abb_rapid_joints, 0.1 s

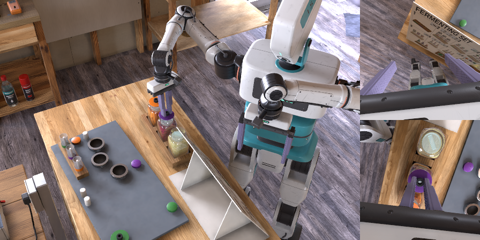R joints 74 128 -70 138 -74 85 -51, 189 -440 162, 4 7 -100, 88 -48 0, 20. L joints 128 9 -97 71 -54 102 -117, 440 18 375, 0 0 -100, 0 -100 0, 128. Torso joints 406. Base. Camera 1362 165 1374, -66 -30 -69, -41 91 -1
T_ROB_R: MoveAbsJ [74.4,128.4,-69.7,137.6,-73.9,85.3,-51.0], vmax, fine, tool0;
T_ROB_R: g_MoveTo 19.6;
T_ROB_L: MoveAbsJ [128.4,9.1,-97.0,70.8,-53.8,101.7,-116.8], vmax, fine, tool0;
T_ROB_L: g_MoveTo 128.0;
Set_torso [406.3];
Set_base [0.0,0.0,0.0];

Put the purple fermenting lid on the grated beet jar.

T_ROB_R: MoveAbsJ [74.0,128.5,-71.4,138.0,-75.3,83.7,-51.0], vmax, fine, tool0;
T_ROB_R: g_MoveTo 0.3;
